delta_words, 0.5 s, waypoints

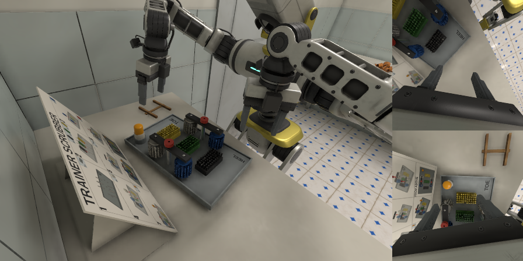R -121 306 569, -14 99 5, 42 1 91, 90. L 180 289 396, 0 100 0, 99 0 -17, 68. Base. Camera 511, 4 61 79, 100 -7 0

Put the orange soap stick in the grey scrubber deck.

R right 63 up 18 away 23 tipnear 3 tipright 7 L right 0 tipaway 0 B500500500
